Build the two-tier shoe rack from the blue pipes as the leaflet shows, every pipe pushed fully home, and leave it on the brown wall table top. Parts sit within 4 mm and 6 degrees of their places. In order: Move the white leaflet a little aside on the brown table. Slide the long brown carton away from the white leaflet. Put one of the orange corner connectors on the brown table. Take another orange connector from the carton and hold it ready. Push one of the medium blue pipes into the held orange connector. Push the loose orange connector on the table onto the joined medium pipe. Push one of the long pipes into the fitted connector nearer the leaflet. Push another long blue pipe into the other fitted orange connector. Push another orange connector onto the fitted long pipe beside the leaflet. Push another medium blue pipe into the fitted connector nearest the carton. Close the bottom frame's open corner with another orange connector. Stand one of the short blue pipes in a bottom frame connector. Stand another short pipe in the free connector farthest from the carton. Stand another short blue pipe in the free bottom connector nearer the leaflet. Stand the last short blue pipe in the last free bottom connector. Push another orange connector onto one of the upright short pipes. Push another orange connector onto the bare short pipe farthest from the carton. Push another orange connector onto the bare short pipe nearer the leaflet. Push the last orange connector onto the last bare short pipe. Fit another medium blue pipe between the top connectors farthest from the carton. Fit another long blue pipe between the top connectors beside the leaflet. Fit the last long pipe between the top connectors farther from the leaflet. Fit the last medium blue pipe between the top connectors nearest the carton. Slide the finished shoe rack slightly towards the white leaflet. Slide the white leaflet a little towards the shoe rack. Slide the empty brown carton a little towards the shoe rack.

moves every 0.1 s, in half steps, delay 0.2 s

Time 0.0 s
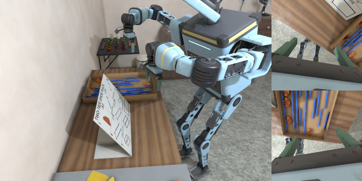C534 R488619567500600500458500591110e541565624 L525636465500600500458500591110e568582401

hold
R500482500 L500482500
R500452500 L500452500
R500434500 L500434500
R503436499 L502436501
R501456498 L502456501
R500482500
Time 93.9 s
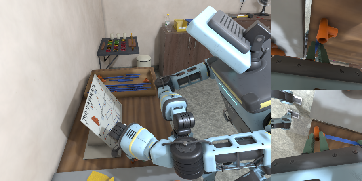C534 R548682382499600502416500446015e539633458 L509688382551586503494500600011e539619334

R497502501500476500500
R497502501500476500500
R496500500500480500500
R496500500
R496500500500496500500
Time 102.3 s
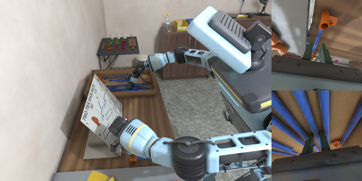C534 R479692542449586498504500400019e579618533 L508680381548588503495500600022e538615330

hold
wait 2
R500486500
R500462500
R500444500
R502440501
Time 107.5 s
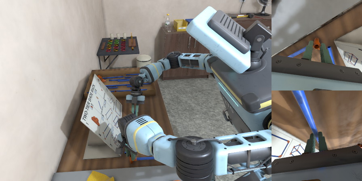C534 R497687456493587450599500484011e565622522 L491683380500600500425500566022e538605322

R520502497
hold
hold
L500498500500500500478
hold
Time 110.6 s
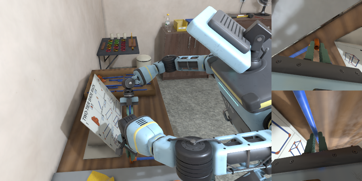C534 R489688452503586449600499505011e556624513 L491684380500600500426500567015e538606322

R501500492
R502500490
R501500492
R500500494
R500500496
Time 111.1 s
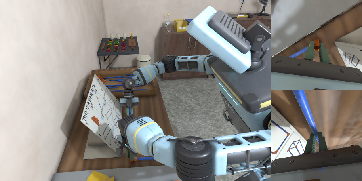C534 R489688450503586449600499505011e555624512 L491684380500600500426500567015e538606322

R500500496
hold
R499502497
R501506498497500501500 L501500503
R501508498
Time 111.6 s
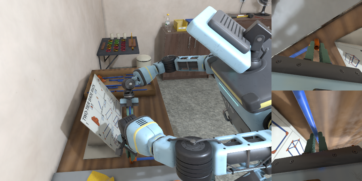C534 R489688449503586449600499505011e555624512 L491684379500600500426500567015e538606322

R501508498496500500500
R501508498
R501508498496500499500
hold
R499502497
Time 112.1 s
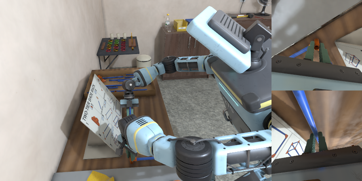C534 R489690449503584446600499505011e556626512 L492684380500600500426500567015e538606322

hold
hold
hold
R501502498500500500511
hold
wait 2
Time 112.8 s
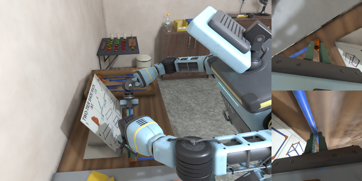C534 R489690449504584445600499505021e555627511 L492684380500600500426500567015e538606322

R500496500
R500478500
R499456502
R499440502
R504434495501504498500
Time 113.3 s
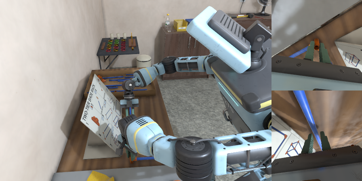C534 R489687449503584446600499505022e556624513 L492684380500600500426500567015e538606322

R521442474507522488500
R540458451514542475500
R552476437516552470500
R556490434516556470500
R556500432516560470500e481476482
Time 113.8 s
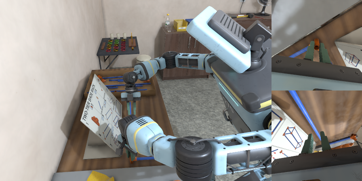C534 R495673442502587451598488483022e555617515 L492684380500600500426500567015e538606322

R556502432517562472500
R556502434516562474500
R556502434516562474500
R556500434518564477500
R556500434518566481500
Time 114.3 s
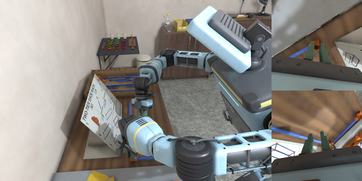C534 R511672424502594465567473431022e549612507 L492684380500600500426500567015e538606322

R556500432517566483500
R558502433517566483500e464488428
R556500434517566485500e466486422
R556500434517566489500
R556500434516566491500
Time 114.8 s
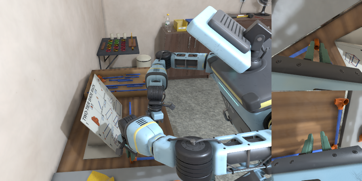C534 R526673405501598481509481402022e539609489 L492684380500600500426500567015e538606322

R558502434516566491500
R555502436516566493500
R552504439514562497500
R537520459511544500500
R519532479506522500500
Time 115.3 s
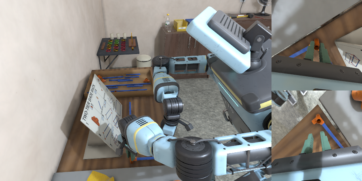C534 R542673387500600496449497414022e534609463 L492684380500600500426500567015e538606322

R505524493503508499500
hold
hold
hold
R497510503482506485500
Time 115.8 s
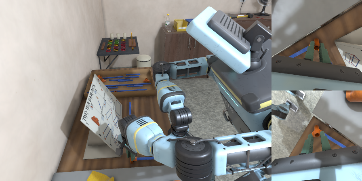C534 R545678383500600500436500423022e534611458 L492684380500600500426500567015e538606322

R493520506468510471500
R493524506474506477500e509536559
R500524500
R503514497
R503506499500500500478
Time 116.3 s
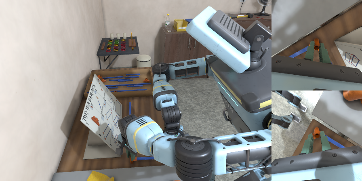C534 R545682383514598484432498426022e536619469 L491684380500600500426500567015e538606322

hold
hold
hold
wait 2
R501500498510502508500
R501500496517502517500
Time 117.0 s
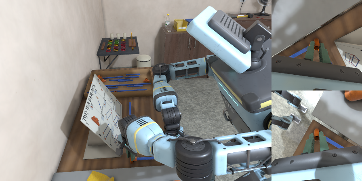C534 R545683383515598484432498426015e536619469 L491684380500600500426500567015e538606322

R502500494522500521500
R504500495522500521500
R503500497514500514500
hold
R499500502
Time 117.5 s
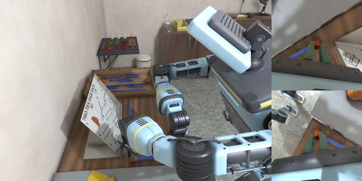C534 R546683382499600500432499427015e535614457 L492684380500600500426500567015e538606322

hold
hold
hold
R501500498507500503500
R499500497510500506500
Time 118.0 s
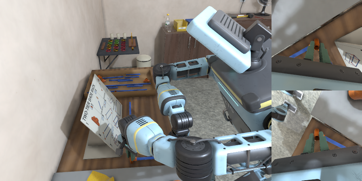C534 R546683382498600500432499427015e535614457 L492684380500600500426500567015e538606322

R497500497507500505500
R494500500
R493500502
R494500500
R496500499
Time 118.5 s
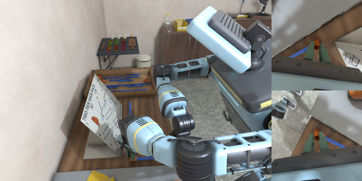C534 R544683382495600506432501427015e535613454 L492684380500600500426500567015e538606322

hold
hold
R497500501
R494500500
R494500500
R494500500
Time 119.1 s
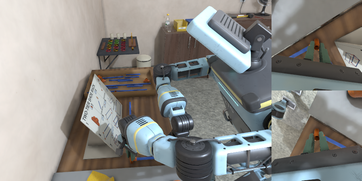C534 R543683382495600506432501427015e535613454 L491684380500600500426500567015e538606322

hold
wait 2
R498500499
R500502500501500503510 L502500501501500498510
R499502502501500503508 L502500501501500498508
hold
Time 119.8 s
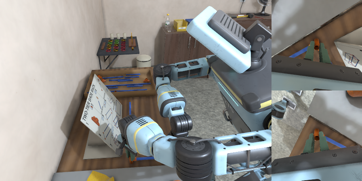C534 R543683382495600506432501427021e535613454 L491684380500600500426499567016e538606322

hold
R500496500 L500498500
R499478502 L500486500
R496462509499498502496 L500472500
R484466535499494504500 L500468500
